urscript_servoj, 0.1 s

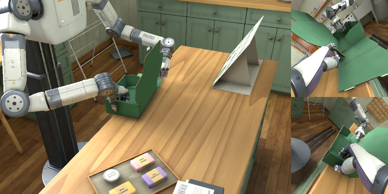R joints 16 33 -45 108 68 -69 -56, 356 -53 849, -1 9 -100, -14 99 9, 20, tips 15 28 125, 21 64 125, 4 63 125, -13 61 122, -28 60 109. L joints -1 33 -2 80 96 -81 -97, 409 265 808, 6 -40 -91, -14 90 -41, 0, tips 26 -84 87, 26 -137 103, 5 -40 64, -10 -38 58, -24 -37 54. Torso joints 802. Base. Camera 996 -985 1624, -39 74 -55, 89 45 -3
servoj([0.2732, 0.5750, -0.7817, 1.8865, 1.1921, -1.2043, -0.9795]) # right
rq_move(202) # right
set_thumb([0.015, 0.028, 0.125]) # right
set_index([0.021, 0.064, 0.125]) # right
set_middle([0.004, 0.063, 0.125]) # right
set_ring([-0.013, 0.061, 0.122]) # right
set_little([-0.028, 0.060, 0.109]) # right
servoj([-0.0112, 0.5765, -0.0398, 1.3988, 1.6703, -1.4080, -1.6846]) # left
rq_move(255) # left
set_thumb([0.026, -0.084, 0.087]) # left
set_index([0.026, -0.137, 0.103]) # left
set_middle([0.005, -0.040, 0.064]) # left
set_ring([-0.010, -0.038, 0.058]) # left
set_little([-0.024, -0.037, 0.054]) # left
set_torso([0.802])
set_base([0.000, 0.000, 0.0000])

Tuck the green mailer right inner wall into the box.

servoj([0.2775, 0.5720, -0.7883, 1.8908, 1.1652, -1.2072, -0.9573]) # right
rq_move(243) # right
set_thumb([0.016, 0.044, 0.120]) # right
set_index([0.020, 0.057, 0.123]) # right
set_middle([0.005, 0.059, 0.124]) # right
set_ring([-0.013, 0.060, 0.122]) # right
servoj([-0.0160, 0.5833, -0.0373, 1.4212, 1.6675, -1.4063, -1.6650]) # left
set_thumb([0.028, -0.081, 0.087]) # left
set_index([0.029, -0.147, 0.091]) # left
set_ring([-0.010, -0.037, 0.059]) # left
set_base([0.000, 0.000, 0.0004])
